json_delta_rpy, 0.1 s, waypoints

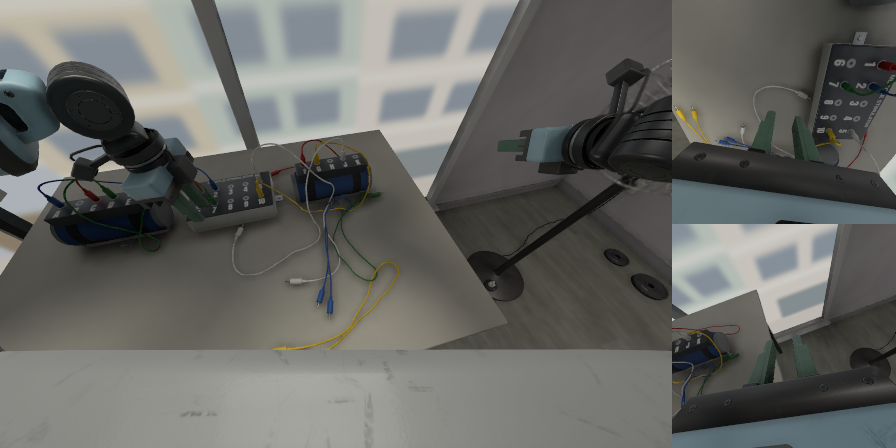R 564 -344 1041, 81 6 -59, 8 -100 1, 25. L 467 269 965, 2 -11 -99, 100 7 1, 25. Base. Head 0 54. Camera 186 0 1303, 59 0 -81, 0 -100 0

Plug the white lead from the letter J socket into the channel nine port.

{"right": {"position": {"x": 0.3, "y": 1.0, "z": 1.0}, "rotation": {"roll": 0.3, "pitch": -0.5, "yaw": -0.1}}, "left": {"position": {"x": 10.2, "y": -1.9, "z": -12.1}, "rotation": {"roll": -1.5, "pitch": -0.3, "yaw": 17.5}}, "base": {"forward": 0.0, "left": -0.3, "turn_left": 0.0}, "head": {"pan": 0.0, "tilt": -0.5}}
